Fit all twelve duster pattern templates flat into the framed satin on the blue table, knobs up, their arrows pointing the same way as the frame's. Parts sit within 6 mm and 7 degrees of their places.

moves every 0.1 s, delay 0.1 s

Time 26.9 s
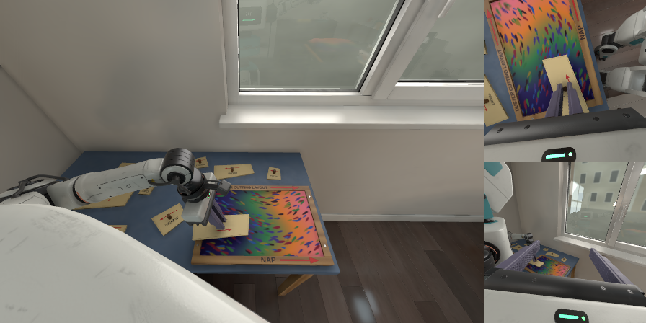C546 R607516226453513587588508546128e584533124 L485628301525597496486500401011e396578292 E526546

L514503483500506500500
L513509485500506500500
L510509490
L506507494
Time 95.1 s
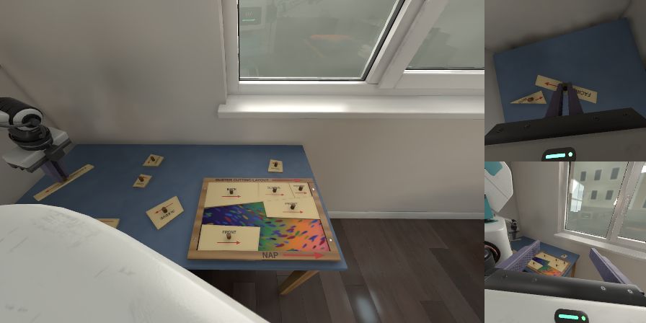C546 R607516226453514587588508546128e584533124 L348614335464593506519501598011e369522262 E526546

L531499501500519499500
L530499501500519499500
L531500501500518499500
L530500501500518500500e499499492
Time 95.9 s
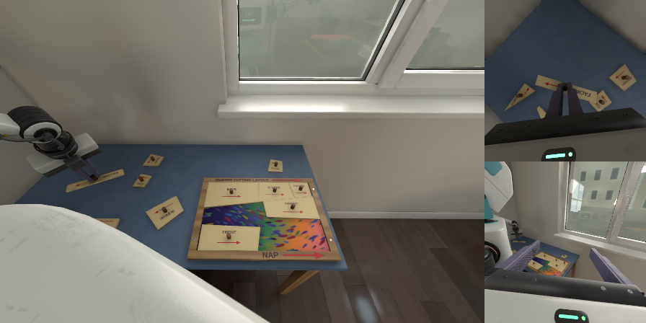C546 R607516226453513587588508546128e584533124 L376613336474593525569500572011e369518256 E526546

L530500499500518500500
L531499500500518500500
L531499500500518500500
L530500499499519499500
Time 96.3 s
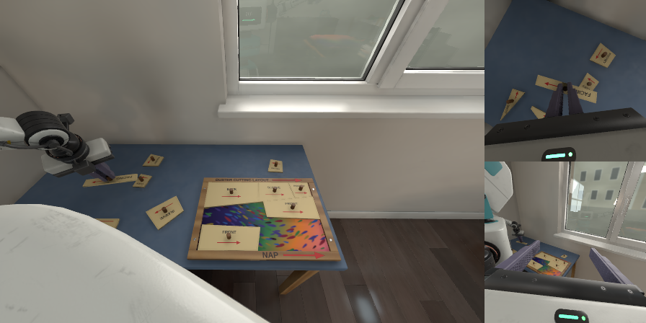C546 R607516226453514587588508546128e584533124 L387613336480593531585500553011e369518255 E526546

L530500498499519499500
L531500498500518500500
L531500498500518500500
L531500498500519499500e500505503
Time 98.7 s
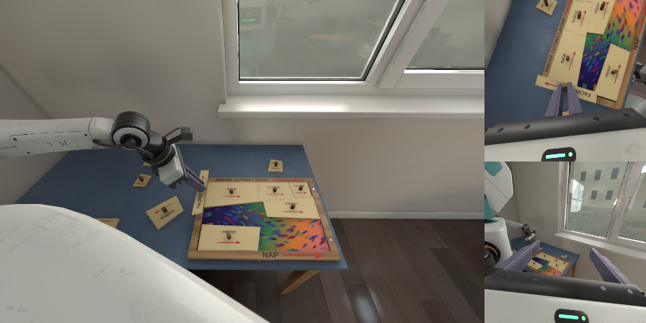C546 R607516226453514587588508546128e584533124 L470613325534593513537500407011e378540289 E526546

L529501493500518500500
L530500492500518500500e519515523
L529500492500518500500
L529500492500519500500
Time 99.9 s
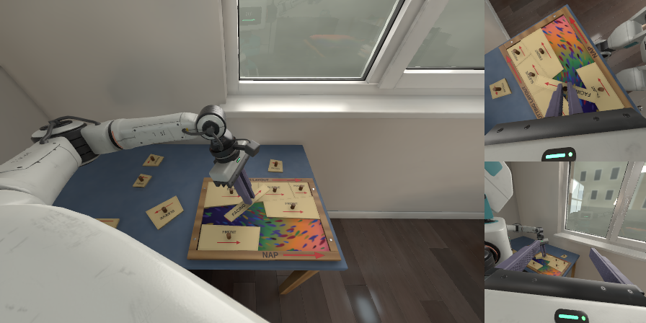C546 R607516226453514587588508546128e584533124 L509614314532593483454500411011e413558315 E526546

L528501490500518499500
L528501489500518499500
L528501490500518500500
L528501490501519500500
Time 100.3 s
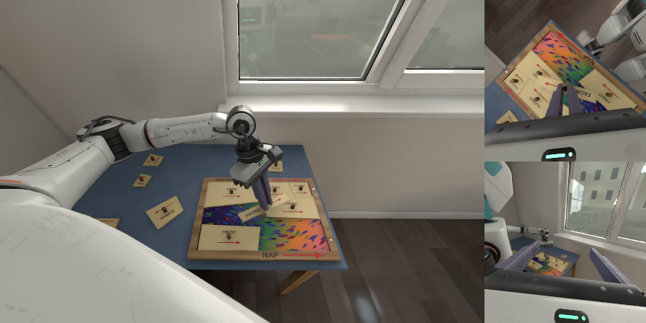C546 R607516226453514587588508546128e584533124 L521615309526593474431500428011e429561319 E526546

L528501490501519500500
L528502489500518500500
L527503490500517500500
L523504492500515499500
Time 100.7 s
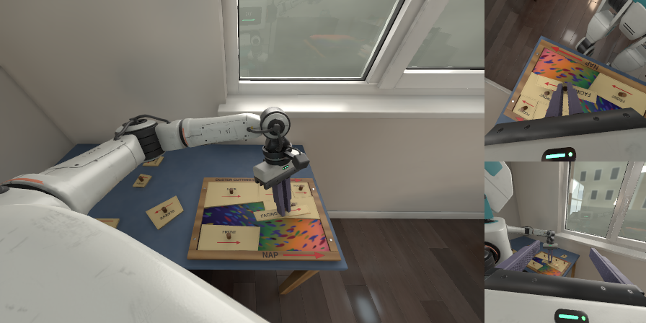C546 R607516226453514587588508546128e584533124 L534616305518593468413500450011e447561321 E526546

L519505493500512499500
L515505495501507499500
L511505498501504500500
L506504499
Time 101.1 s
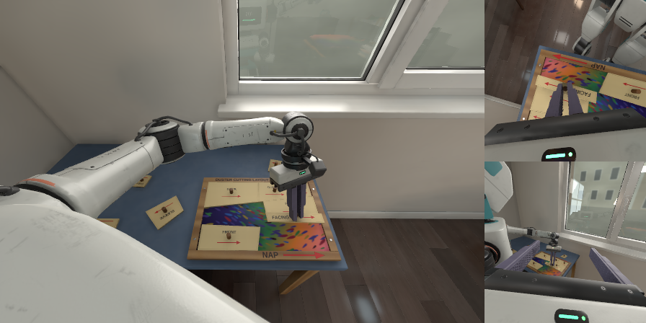C546 R607516226453514587588508546128e584533124 L541618303514593467407500462011e456561320 E526546

L503502500
L501501500
hold
hold
hold
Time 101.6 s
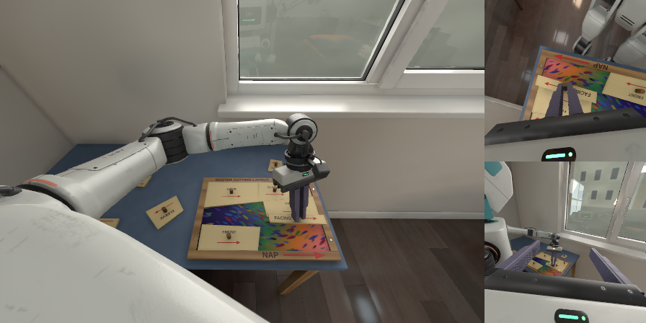C546 R607516226453513587588508546128e584533124 L541619303514593467407500462011e457561319 E526546

hold
L499506499
L499511499
L499513500
L499513500
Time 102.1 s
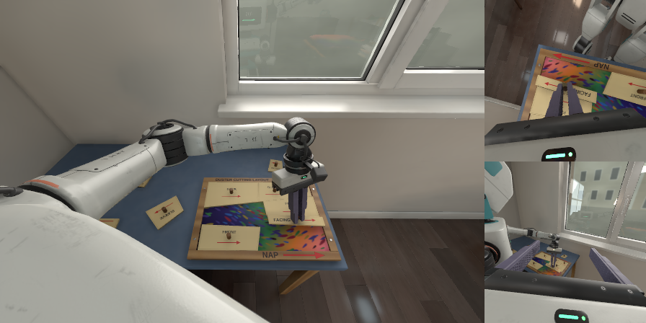C546 R607516226453513587588508546128e584533124 L541622302514593467407500462011e457563319 E526546

L500512500
L501509501
L502506502
L503503502
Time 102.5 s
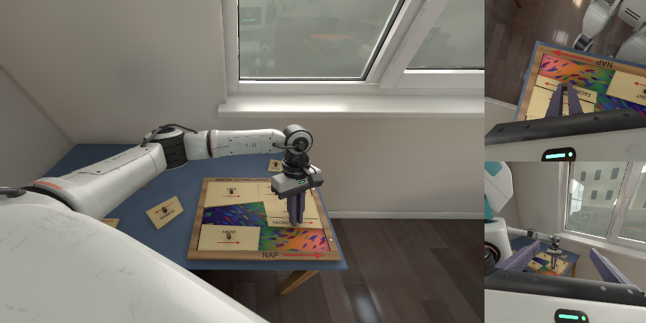C546 R607516226453513587588508546128e584533124 L541627303514593467407500462011e457565318 E526546

L502501502
L501500501500500500520
hold
hold
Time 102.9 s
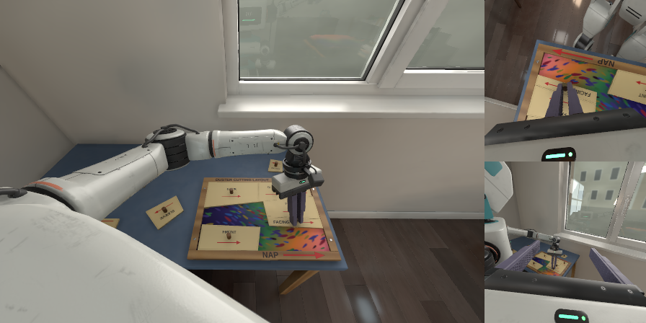C546 R607516226453513587588508546128e584533124 L542627303514593466407500462013e458565318 E526546

hold
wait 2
R500498500 L499498500
R500491500e500491500 L499492500e500490501
R500483500e500483500 L500483500e500481501
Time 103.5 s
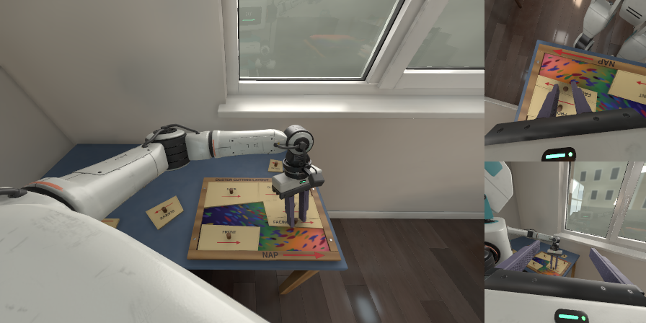C546 R607516226453513587588508546128e584533124 L542626303514593467407500462031e458565318 E526546

R500478500e501479500 L500477500e500478500
R500476500e501479500 L500477500e500478500
R500478500e500479500 L500479500e500479500
R500485500e498481499 L500485500e500482499
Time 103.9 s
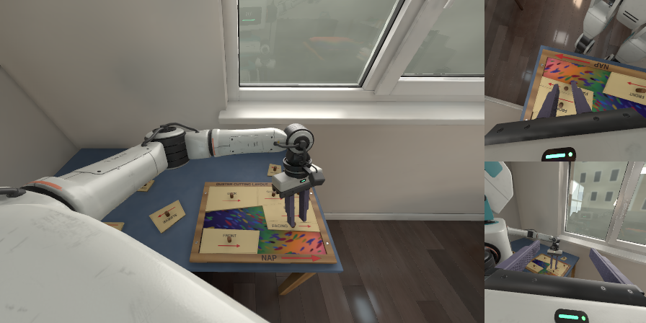C546 R607515226453514587588508546128e584533124 L542626303514593467407500462031e458564318 E526546

R500494500
hold
L500500500
hold
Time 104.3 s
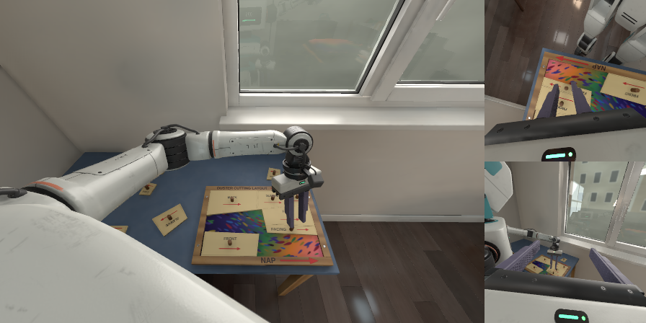C546 R607516226453513587588508546128e584533124 L542627303514593467407500462031e458565318 E526546

hold
L492500504500499500500
L482500510500497500500
L470499515500492500500
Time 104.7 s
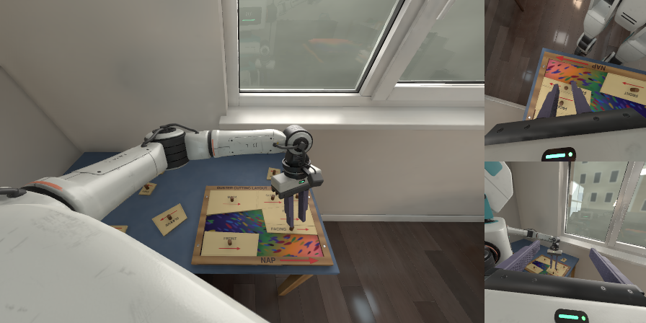C546 R607516226453513587588508546128e584533124 L539627305514593467408500461031e453564319 E526546

L462498519500488500500
L457498523499486500500
L454498524499485501500
L453499524500484501500
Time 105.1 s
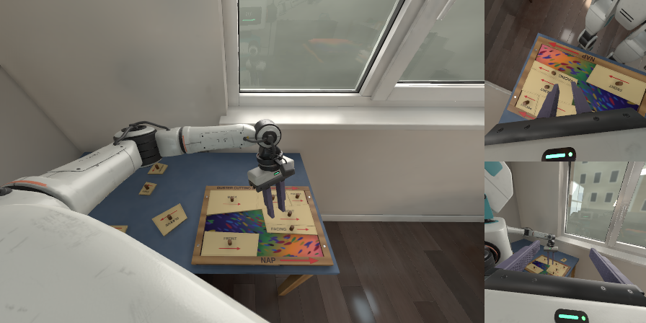C546 R607516226453513587588508546128e584533124 L522626313520593470417500445031e432563319 E526546

L453499525500484500500
L452500525500485500500
L453499525500485501500
L453499524500485501500
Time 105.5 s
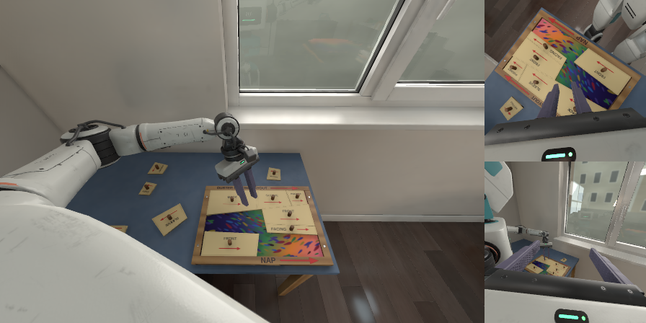C546 R607516226453513587588508546128e584533124 L504626323526593475430501428031e415561315 E526546

L453500525500485501500
L452501525500485501500
L453500525500484500500
L452500525500484500500
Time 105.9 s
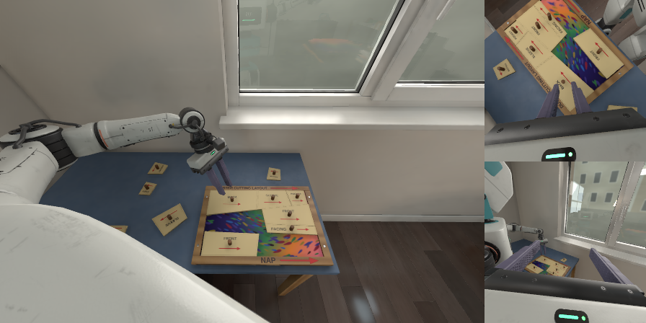C546 R607516226453513587588508546128e584533124 L480626335531594483452500412031e395554305 E526546

L452500525500484501500
L452501525500485501500
L452502526500485500500
L452502526500484500500
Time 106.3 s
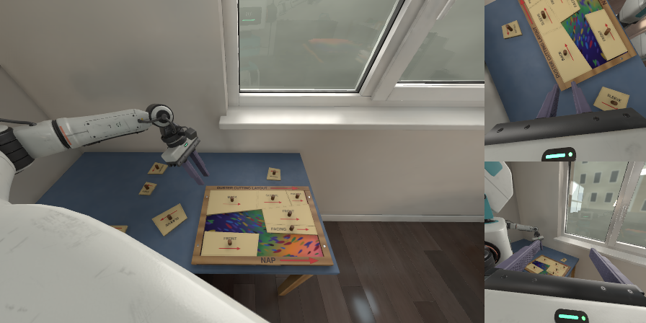C546 R607516226453513587588508546128e584533124 L459626346534594491474500403031e385548297 E526546

L452502525500484501500
L452502525500484501500
L452502525500484501500
L452502525501485501500
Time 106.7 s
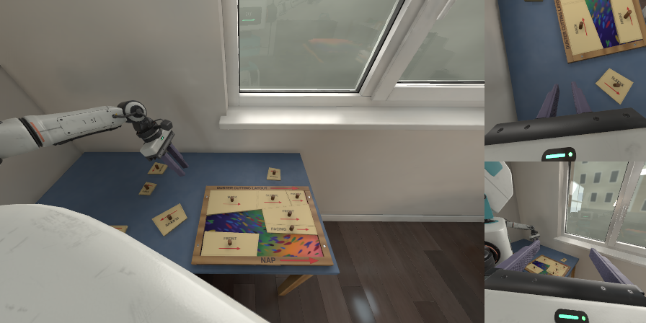C546 R607516226453513587588508546128e584533124 L437627357535594499499499400031e381545292 E526546

L452503526501485501500
L452505526500484501500
L454507524500484500500
L461510520500487500500
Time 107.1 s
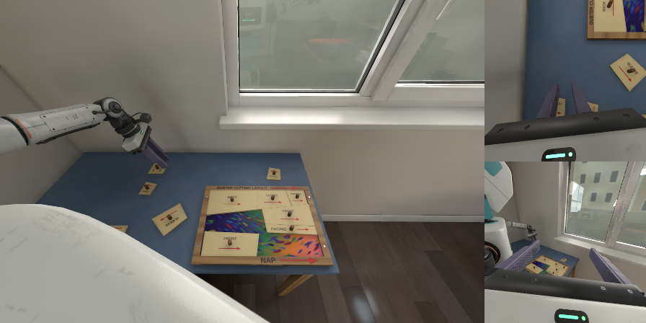C546 R607516226453513587588508546128e584533124 L416628369534594507523499403031e381546293 E526546

L470513516500490501500
L482513510501494501500
L491510505501497501500e503501504
L495506502
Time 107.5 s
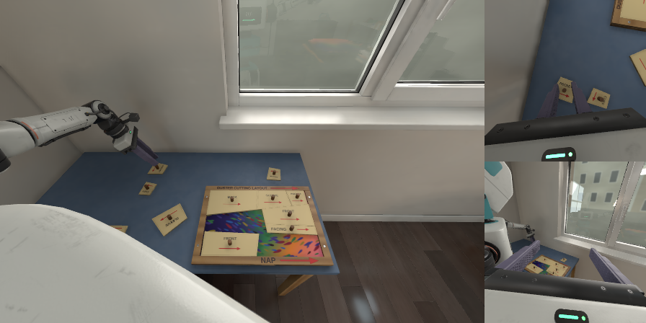C546 R607516226453514587588508546128e584533124 L405633374533594511535499406031e383548294 E526546

L498503502
hold
hold
hold
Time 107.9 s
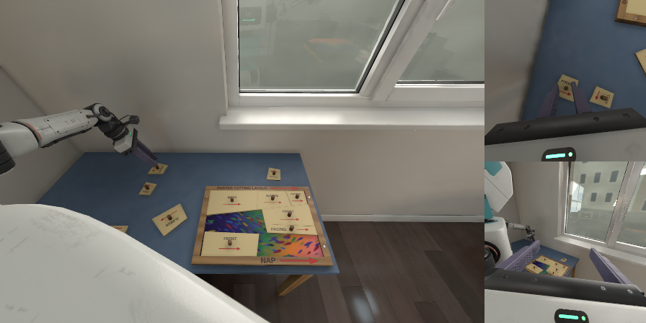C546 R607516226453513587588508546128e584533124 L403635375532594512536500407031e384549295 E526546

hold
hold
L500508500
L501516500
L501519500
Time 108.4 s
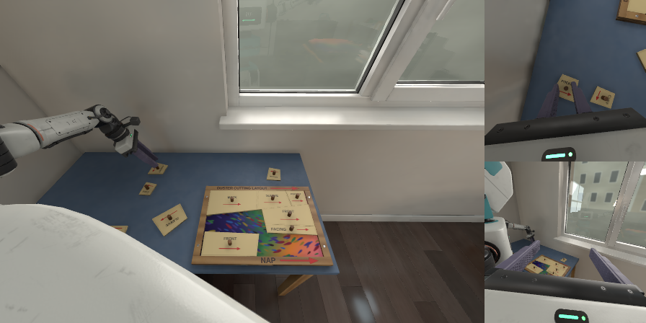C546 R607516226453513587588508546128e584533124 L404639375532594512536500407031e385550296 E526546

L500515500
L500508500
L500503500
hold
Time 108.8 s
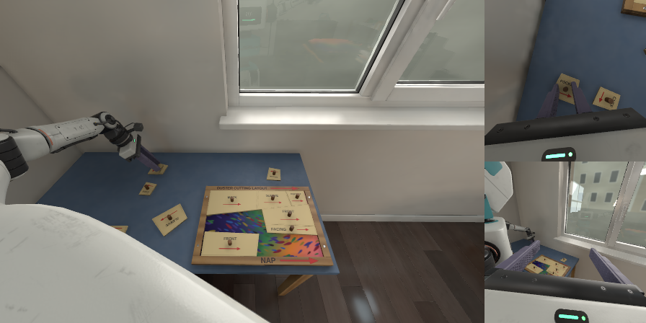C546 R607516226453513587588508546128e584533124 L404643375532594512536500407031e386552297 E526546

L500500500500500500468
hold
hold
hold
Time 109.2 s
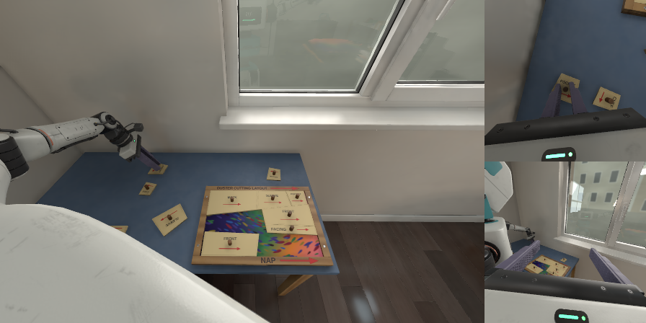C546 R607516226453513587588508546128e584533124 L404643375532594512535500407012e386552297 E526546

hold
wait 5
L500491500
L501481499
L505472497500498500500
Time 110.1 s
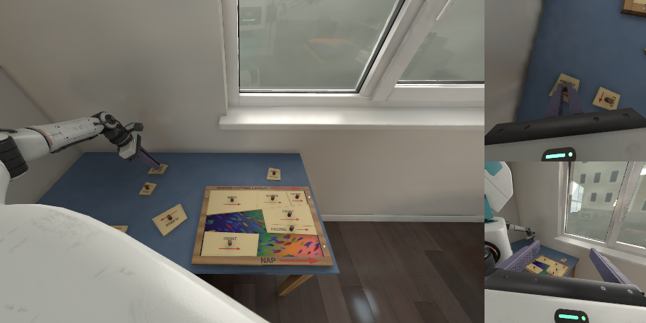C546 R607516226453514587588508546128e584533124 L404640375532594512536500407011e385550296 E526546

L511469495500496500500
L521475491500492500500
L531485485499488500500
L539492480499485499500
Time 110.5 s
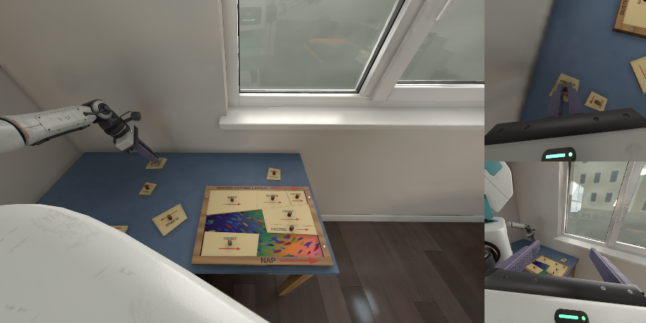C546 R607516226453513587588508546128e584533124 L409630373530594515542501409011e380544291 E526546

L544496478500483499500
L546498476500483499500
L546498475500483499500
L545499475499482499500
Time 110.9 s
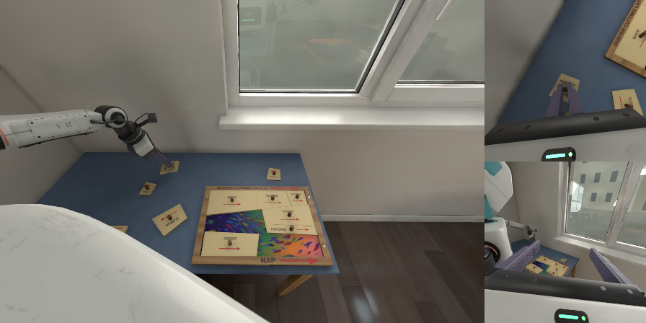C546 R607516226453513587588508546128e584533124 L430627362525594523565501424011e376539286 E526546

L544499475499482499500
L544499474499482500500
L544499473500483500500
L543499473500483499500
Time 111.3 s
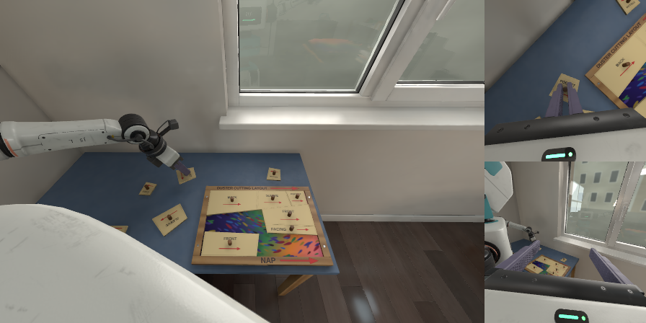C546 R607516226453514587588508546128e584533124 L449627351518594528583500444011e379543290 E526546

L542500473499482499500e521521523
L541501472499482500500
L541500472500482500500
L541501470500482500500
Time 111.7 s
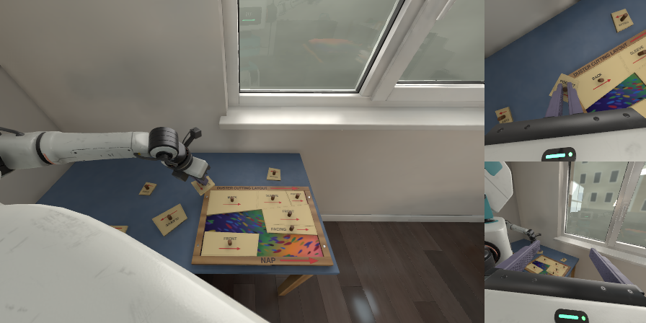C546 R607516226453514587588508546128e584533124 L468626338511594532595500467011e390554301 E526546

L541501469500482500500
L540502469500482500500
L539502468499483500500
L538502467499483500500e562523516
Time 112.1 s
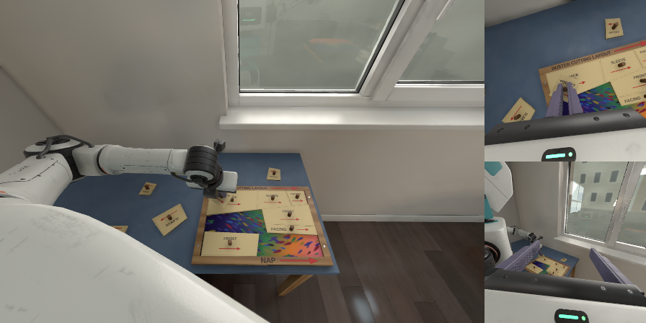C546 R607516226453514587588508546128e584533124 L486627325502594534600500494011e413570310 E526546

L538502466500482500500e565509517
L538502465500482500500e567499515
L538503465499483500500e566495510
L537504465499483500500e564492504
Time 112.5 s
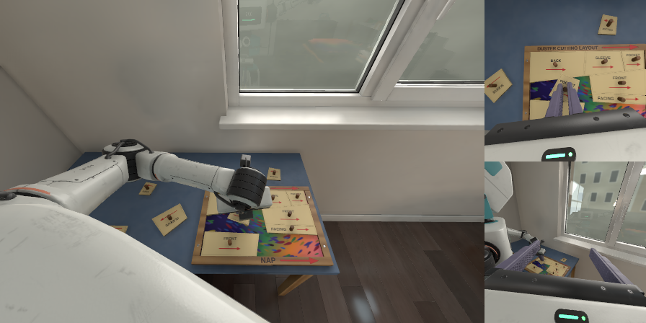C546 R607516226453514587588508546128e584533124 L501628312494594534598500517011e435572316 E526546

L535504465500483499500e561489499
L530505471500486499500e550487497
L523507478499490499500e536489496
L515507486499494499500e523492496
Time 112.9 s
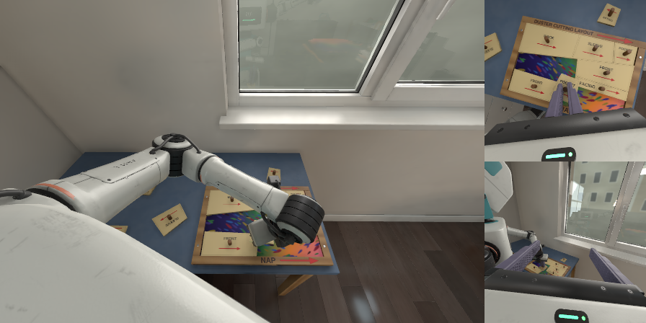C546 R607516226453513587588508546128e584533124 L517630296485594531591500542011e465566316 E526546

L509506492e514494497
L505503496500499500500e507494500
L502502498e505494501
Le502496501
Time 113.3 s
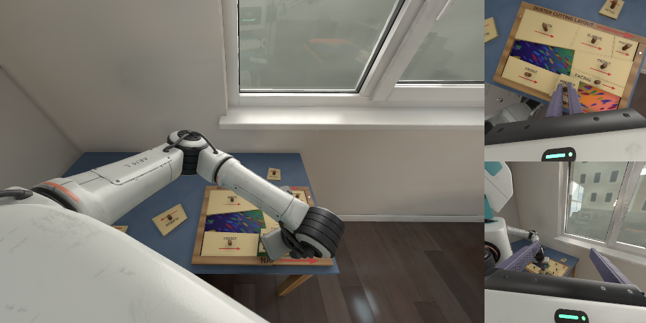C546 R607516226453513587588508546128e584533124 L521632293484594530589500546011e470564315 E526546

L500500500
hold
hold
hold
L499506500
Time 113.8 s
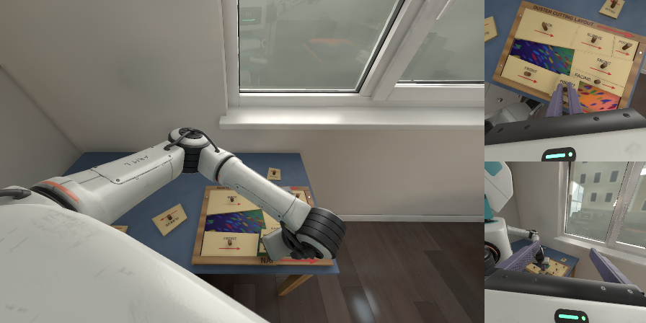C546 R607516226453513587588508546128e584533124 L521632293484594530589500546011e470563315 E526546

L499511500
L499513500
L499513500
L500512500
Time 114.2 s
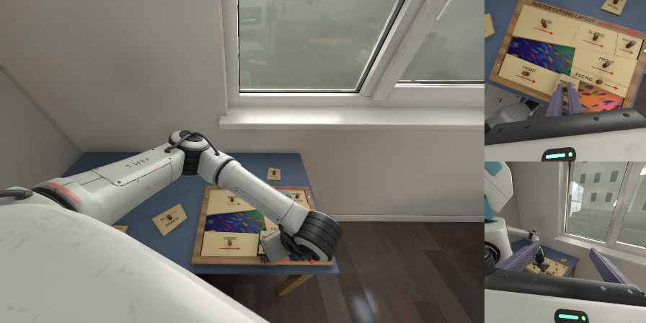C546 R607516226453513587588508546128e584533124 L520637293484594530589500546011e469566314 E526546

L500509500
L498505498
L496503497
L497502498
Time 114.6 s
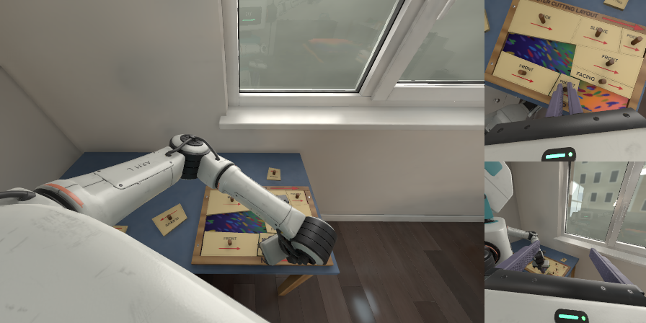C546 R607516226453513587588508546128e584533124 L520640293484594530589500546011e469567314 E526546

L499501499500500500520
hold
hold
hold
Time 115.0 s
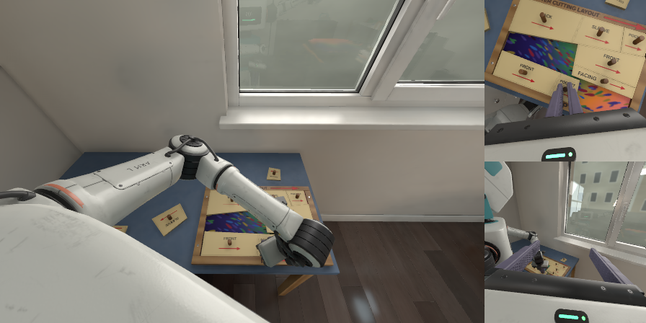C546 R607516226453513587588508546128e584533124 L519641292484594531589500546012e469567314 E526546

hold
hold
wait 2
L500491500
L498480501
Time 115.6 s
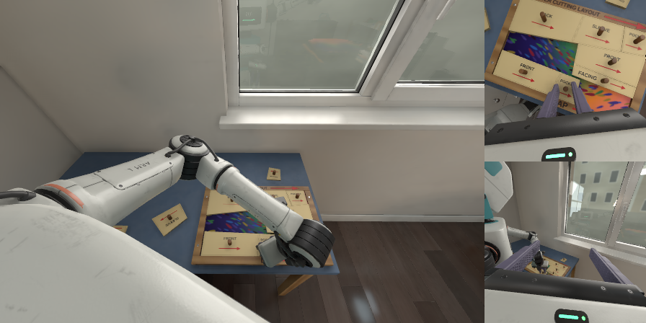C546 R607516226453513587588508546128e584533124 L519640292484594530589500546031e469567314 E526546

L492473504500497500500
L485471508500495500500e489478512
L474478513499493500500e478474516
L463488517499491500500e465483514
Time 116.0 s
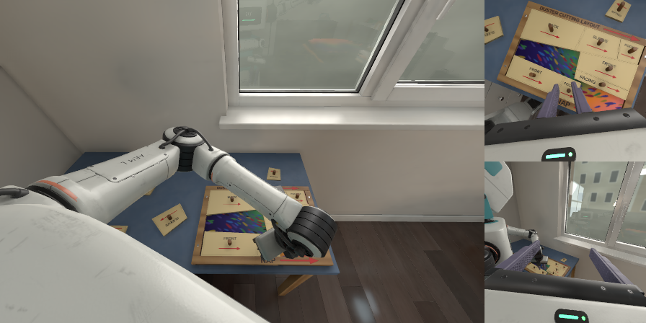C546 R607516226453513587588508546128e584533124 L514629295483594530587499550031e463558319 E526546

L455494520500489500500e454491511
L452497523500488500500
L451498524500489501500
L451499523500489501500
